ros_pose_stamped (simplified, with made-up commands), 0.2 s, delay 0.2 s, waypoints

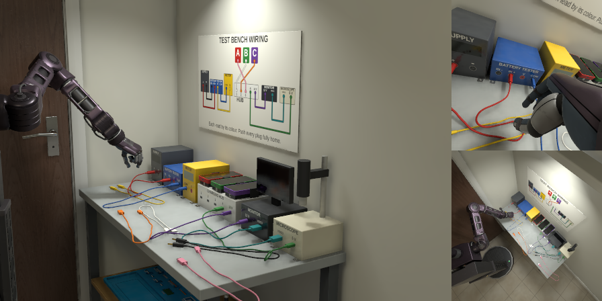R 350 -497 115, 30 -3 -95, -19 -98 -2, 11, tips 12 23 104, 13 56 105, 5 36 63, -8 34 56, -18 33 50. Base. Camera -1514 -351 523, 95 -25 -19, -26 -97 0
pose: {position: {x: 0.3497, y: -0.4965, z: 0.1151}, orientation: {x: 0.984, y: -0.094, z: 0.154, w: 0.003}}
gripper: {position: 0.0107}
thumb: {thumb_x: 0.0124, thumb_y: 0.0227, thumb_z: 0.1041}
index: {index_x: 0.0127, index_y: 0.0556, index_z: 0.1053}
middle: {middle_x: 0.0052, middle_y: 0.0363, middle_z: 0.0627}
ring: {ring_x: -0.0084, ring_y: 0.0340, ring_z: 0.0555}
little: {little_x: -0.0182, little_y: 0.0329, little_z: 0.0500}
base: {forward: 0.0000, left: 0.0000, turn_left: 0.000}

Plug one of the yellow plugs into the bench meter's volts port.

pose: {position: {x: 0.3675, y: -0.4838, z: 0.1144}, orientation: {x: 0.987, y: -0.012, z: 0.157, w: -0.009}}
gripper: {position: 0.0105}
thumb: {thumb_x: 0.0125, thumb_y: 0.0226, thumb_z: 0.1041}
index: {index_x: 0.0125, index_y: 0.0551, index_z: 0.1054}
middle: {middle_x: 0.0052, middle_y: 0.0370, middle_z: 0.0623}
ring: {ring_x: -0.0084, ring_y: 0.0340, ring_z: 0.0551}
little: {little_x: -0.0178, little_y: 0.0330, little_z: 0.0493}
base: {forward: 0.0001, left: -0.0001, turn_left: 0.000}
